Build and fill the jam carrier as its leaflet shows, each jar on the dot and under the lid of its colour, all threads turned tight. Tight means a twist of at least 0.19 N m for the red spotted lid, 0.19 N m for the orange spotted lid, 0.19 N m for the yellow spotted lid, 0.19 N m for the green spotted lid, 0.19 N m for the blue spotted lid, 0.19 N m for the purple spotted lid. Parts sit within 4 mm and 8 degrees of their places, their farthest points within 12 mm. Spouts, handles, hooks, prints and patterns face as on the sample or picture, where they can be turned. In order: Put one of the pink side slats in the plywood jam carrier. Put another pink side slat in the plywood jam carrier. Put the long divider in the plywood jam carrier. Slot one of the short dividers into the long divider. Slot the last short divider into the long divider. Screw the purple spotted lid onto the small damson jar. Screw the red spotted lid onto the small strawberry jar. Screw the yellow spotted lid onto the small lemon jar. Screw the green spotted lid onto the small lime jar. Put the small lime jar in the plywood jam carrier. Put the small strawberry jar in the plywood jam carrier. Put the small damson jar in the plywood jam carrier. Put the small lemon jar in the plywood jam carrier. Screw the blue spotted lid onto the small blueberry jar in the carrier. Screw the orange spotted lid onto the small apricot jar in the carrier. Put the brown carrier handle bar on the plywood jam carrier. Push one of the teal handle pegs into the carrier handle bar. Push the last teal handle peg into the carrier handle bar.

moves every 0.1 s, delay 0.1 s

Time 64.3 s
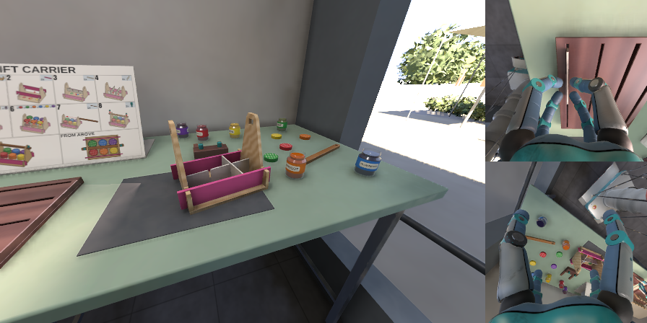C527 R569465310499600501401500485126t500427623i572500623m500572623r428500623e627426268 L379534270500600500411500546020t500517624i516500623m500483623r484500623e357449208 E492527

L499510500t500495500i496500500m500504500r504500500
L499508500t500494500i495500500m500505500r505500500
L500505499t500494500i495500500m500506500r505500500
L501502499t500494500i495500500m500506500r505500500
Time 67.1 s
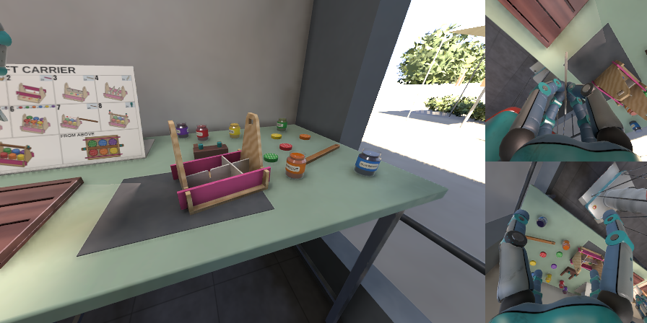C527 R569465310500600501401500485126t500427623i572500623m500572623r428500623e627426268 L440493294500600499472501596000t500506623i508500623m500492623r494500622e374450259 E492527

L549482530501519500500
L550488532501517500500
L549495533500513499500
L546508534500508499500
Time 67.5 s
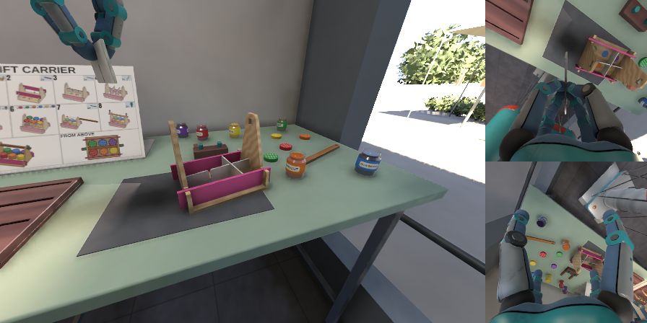C527 R569465310500600501401500485126t500427623i572500623m500572623r428500623e627426268 L462487307500600499499501600000t500506623i508500623m500492623r494500622e394448277 E492527

L542520533501505500500
L535534529
L526546523
L516552515
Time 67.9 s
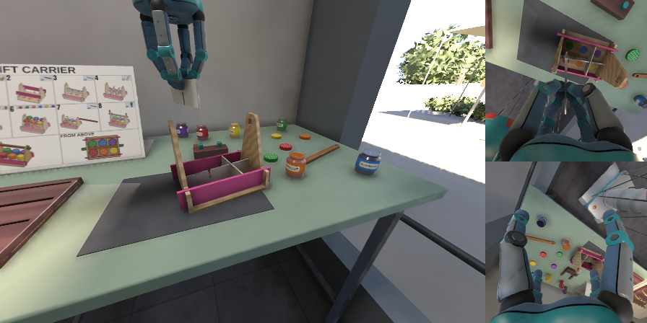C527 R569465310499600501401500485126t500427623i572500623m500572623r428500623e627426268 L480501322500600499505501600000t500506623i508500623m500492623r494500622e417456287 E492527

L509551508
L505544503
L502535501
L501524500
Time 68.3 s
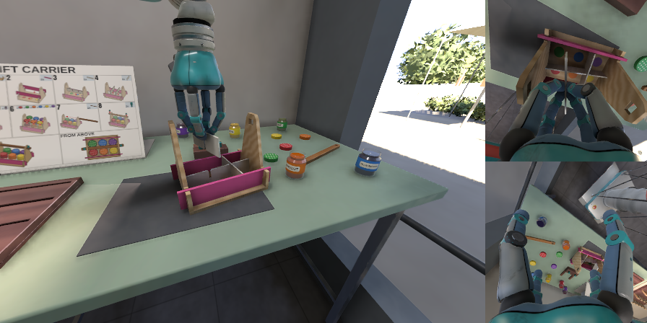C527 R569465310499600501401500485126t500427623i572500623m500572623r428500623e627426268 L483519325500600499505501600000t500506623i508500623m500492623r494500622e420465288 E492527

L500514499
L500506499
hold
hold
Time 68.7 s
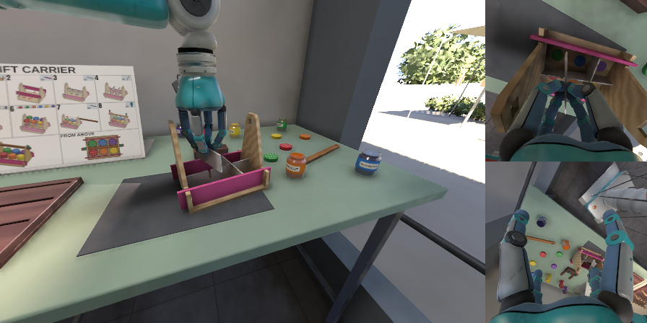C527 R569465310499600501401500485126t500427623i572500623m500572623r428500623e627426268 L483525325501600499505501600000t500506623i508500623m500492623r494500622e420469288 E492527

L500498499
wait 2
L501499500497501499500
L502501502494501498500m501530475
L503503503491501497500m501530475
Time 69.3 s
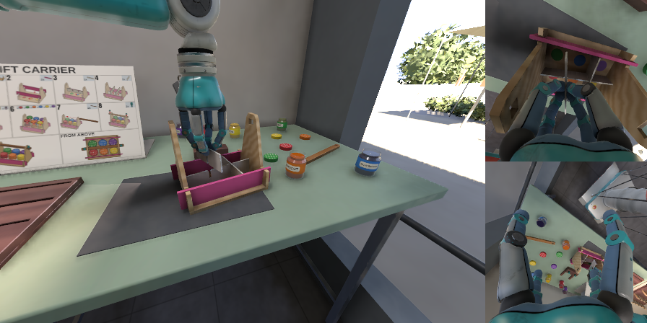C527 R569465310499600501401500485126t500427623i572500623m500572623r428500623e627426268 L483525326502600496506504600000t500506623i508500623m500492623r494500622e421469288 E492527

L503503503490501497500t501480486m501530475
L503504502492501497500t501480486m501530475
L502505500496501499500t501480486m501530475
L501505499498500500500t501480486m502530475
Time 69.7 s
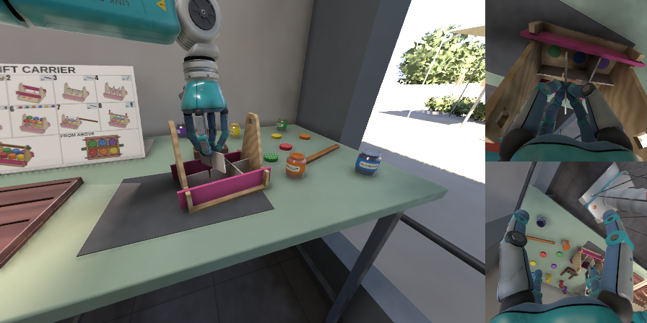C527 R569465310499600501401500485126t500427623i572500623m500572623r428500623e627426268 L484527327506598484508516598000t500506623i508500623m500492623r494500622e425472289 E492527

L500504500500500500500t501480486m502530475
L499502501t501480486i471500476m502530475
L499500501501502500500t501480486m502530475
L498500500502503500500t501480486m502530475
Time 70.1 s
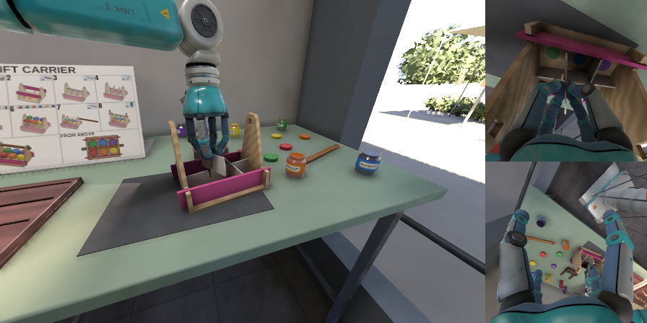C527 R569465310499600501401500485126t500427623i572500623m500572623r428500623e627426268 L484529327506598483508516598000t500506623i508500623m500492623r494500622e426473289 E492527

L498499499504503501500t501480486m502530475
L498499496507503503500t501480486m502530475
L498498494509504505500t501480486m502530475
L498498494509503504500t501480486m502530475
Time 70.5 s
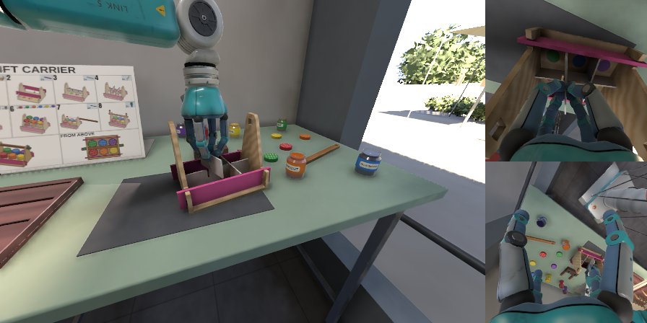C527 R569465310499600501401500485126t500427623i572500623m500572623r428500623e627426268 L484529326502600491513509599000t500506623i508500623m500492623r494500622e424472289 E492527

L499498496506502503500t501480486m502530475
L500498497503501502500t501480486m502530475
Lt501480486m502530475
Lt501480486m502530475
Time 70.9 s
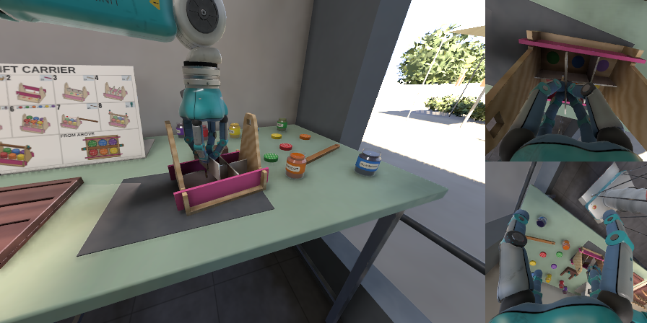C527 R569465310499600501401500485126t500427623i572500623m500572623r428500623e627426268 L483529325498600499515502599000t500506623i508500623m500492623r494500622e422471289 E492527

Lt501480486m502530475
Lt501480486m502530475
L500499499t501480486m502530475
Lt501480486m502530475
Lt501480486m502530475
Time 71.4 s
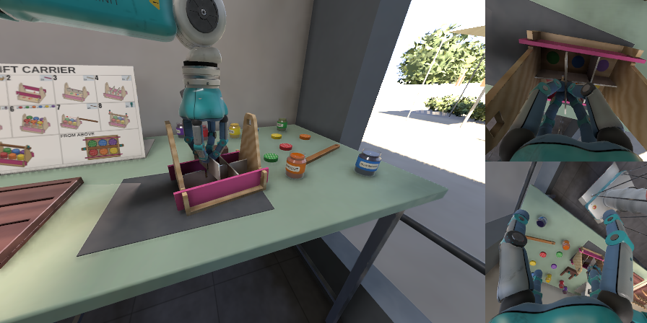C527 R569465310499600501401500485126t500427623i572500623m500572623r428500623e627426268 L483529325498600498515502599000t500506623i508500623m500492623r494500622e422471289 E492527

Lt501480486m502530475
Lt501480486m502530475
Lt501480486m502530475
Lt501480486m502530475
Lt501480486m502530475
Lt501480486m502530475
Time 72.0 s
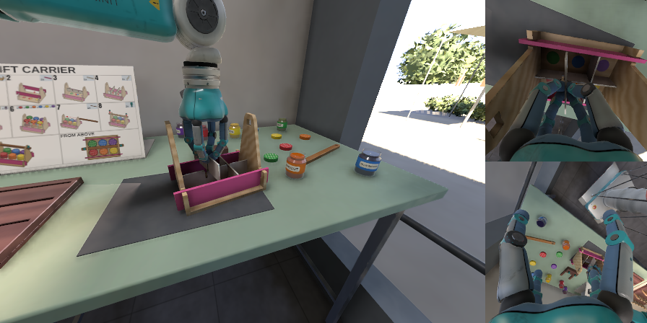C527 R569465310499600501401500485126t500427623i572500623m500572623r428500623e627426268 L483529325498600498515502599000t500506623i508500623m500492623r494500622e422471289 E492527

Lt501480486m502530475
Lt501480486m502530475
Lt501480486m502530475
Lt501480486m502530475
Lt501480486m502530475
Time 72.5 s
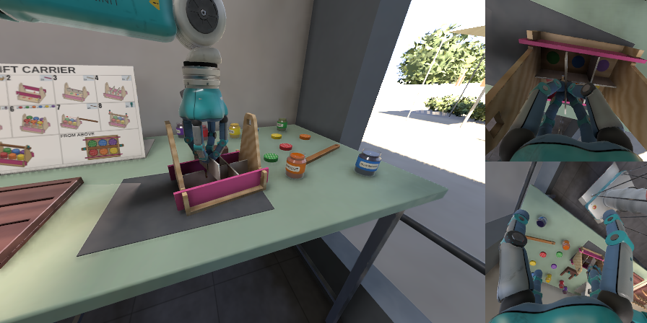C527 R569465310499600501401500485126t500427623i572500623m500572623r428500623e627426268 L483529325498600498515502599000t500506623i508500623m500492623r494500622e422471289 E492527

Lt501480486m502530475
Lt501480486m503530475
Lt501480486m503530475
Lt501480486m503530475
Lt501480487m503530475
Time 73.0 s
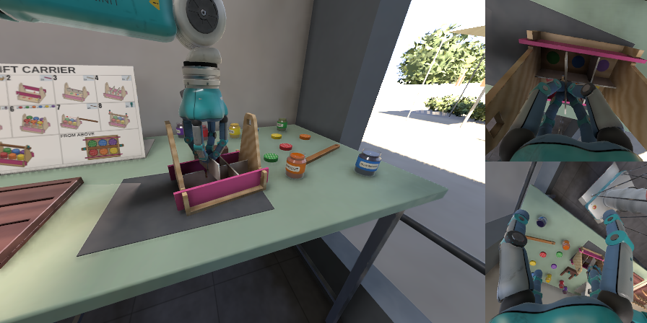C527 R569465310499600501401500485126t500427623i572500623m500572623r428500623e627426268 L483529325498600498515502599000t500506623i508500623m500492623r494500622e422471289 E492527

Lt501480487m503530475
Lt501480486m503530475
Lt501480486m503530475
Lt501480486m503530475
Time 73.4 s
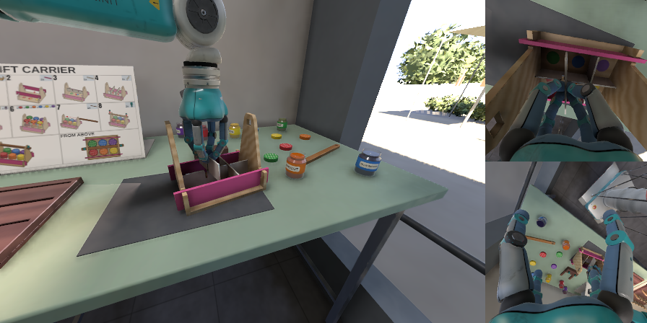C527 R569465310499600501401500485126t500427623i572500623m500572623r428500623e627426268 L483529325498600498515502599000t500506623i508500623m500492623r494500622e422471289 E492527

Lt501480486m503530475
Lt501480486m503530475
Lt501480486m503530475
Lt501480486m503530475
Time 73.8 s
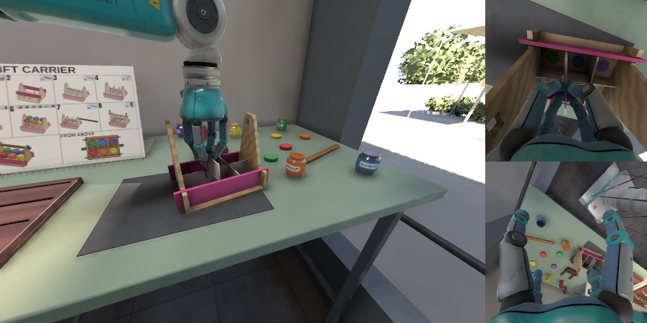C527 R569465310499600501401500485126t500427623i572500623m500572623r428500623e627426268 L483529325498600498515502599000t500506623i508500623m500492623r494500622e422471289 E492527

Lt501480486m503531475
Lt501480486m503531475
Lt501480486m503531475
Lt501480486m503531475
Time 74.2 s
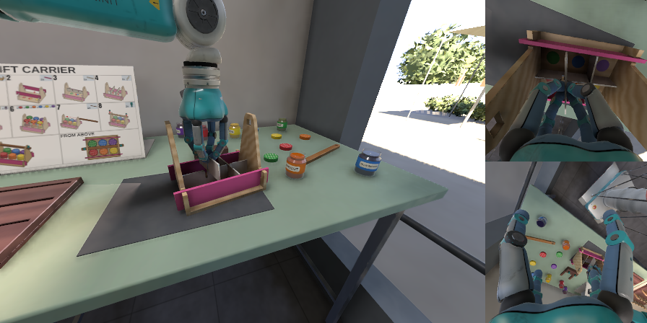C527 R569465310499600501401500485126t500427623i572500623m500572623r428500623e627426268 L483529325498600498515502599000t500506623i508500623m500492623r494500622e422471289 E492527

Lt501480486m503531475
Lt501480486m503531475
Lt501480486m503531475
Lt501480486m503531475
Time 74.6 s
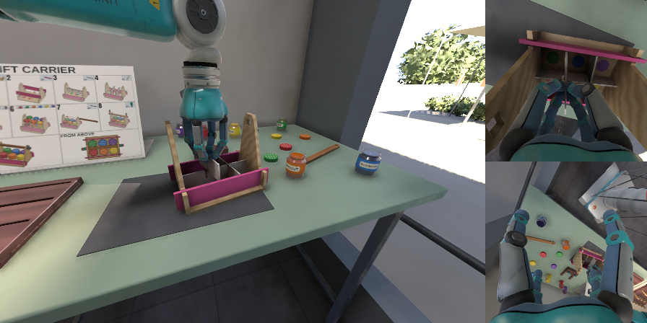C527 R569465310499600501401500485126t500427623i572500623m500572623r428500623e627426268 L483529325498600498515502599000t500506623i508500623m500492623r494500622e422471289 E492527

Lt501480486m503531475
Lt501480486m503531475
Lt501480486m503531474
Lt501480486m503531474
Lt501480486m503531474
